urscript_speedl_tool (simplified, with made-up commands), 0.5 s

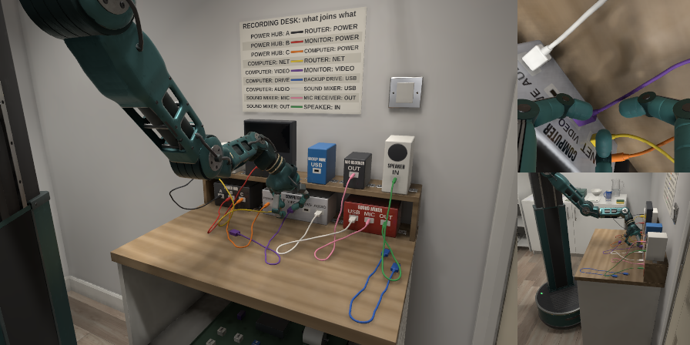R 78 382 964, 13 96 23, -99 14 0, 32, tips 0 -23 137, 24 14 138, -20 12 136. Base. Camera 430, -1 26 97, 100 2 0

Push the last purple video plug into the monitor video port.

speedl(in_tool([0.078, 0.017, -0.026, 0.00, 0.00, 0.00]), a=5)
rq_move(204)
set_thumb([0.000, 0.000, 0.000])
set_index([-0.002, -0.001, -0.001])
set_middle([0.000, 0.000, 0.000])
set_base([0.000, 0.000, 0.000])
